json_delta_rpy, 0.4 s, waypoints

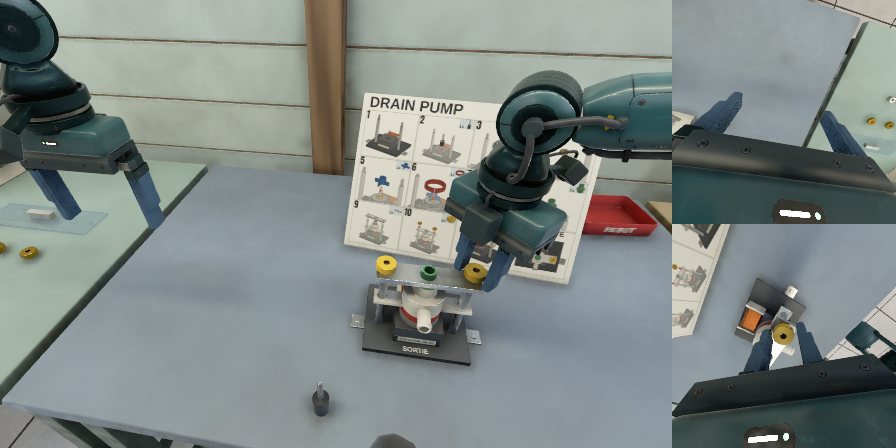R 432 -124 950, 0 0 -100, -73 -68 0, 34. L 402 348 1014, 0 0 -100, 0 100 0, 110. Base. Head 9 39. Camera 114 13 1269, 77 12 -63, 15 -99 0

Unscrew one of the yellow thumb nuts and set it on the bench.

{"right": {"position": {"x": 0.1, "y": -0.6, "z": -0.1}, "rotation": {"roll": 0.0, "pitch": 0.4, "yaw": -48.0}, "grip": 0.00}, "left": {"position": {"x": -0.1, "y": 0.1, "z": 0.0}}}
